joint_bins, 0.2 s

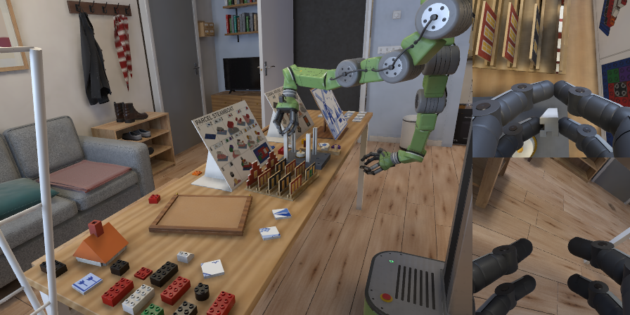R joints 80 -35 46 24 113 -66 -71, 322 -364 635, 88 -22 -42, 5 -84 55, 29, tips 18 -23 147, 18 22 147, -18 22 147, -18 -22 147. L joints -26 40 30 24 24 -132 -113, 604 59 909, -2 45 -89, 100 -5 -4, 0, tips 19 8 146, 18 -5 146, -18 -15 147, -18 13 147. Torso joints 724. Base. Camera 130 1302 1278, 47 -81 -34, -87 -48 -7

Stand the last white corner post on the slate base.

128 128 128 128 128 128 128 60 128 128 128 128 128 128 128 128 128 128 128 128 128 128 127 128 127 129 128 0 128 128 128 128 128 128 128 128 128 128 128 128 128 128 128 128
